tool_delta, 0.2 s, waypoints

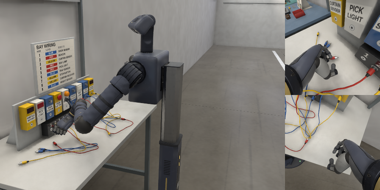R -70 595 2150, 41 84 -36, -76 53 37, 10, tips 18 29 107, 17 65 108, 6 43 75, -10 40 66, -22 39 60. L -491 735 1603, -30 90 32, 58 -9 81, 11, tips 17 -28 106, 17 -65 108, 7 -43 75, -10 -40 66, -21 -39 60. Base. Camera 803, 1 29 96, 100 -2 0

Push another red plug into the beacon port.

R499500500500500500501t500499500i500500500m500500500r500500500l500500500 L471463496500492520501t501501500i500500500m500500500r500500500l500500500 B500500500
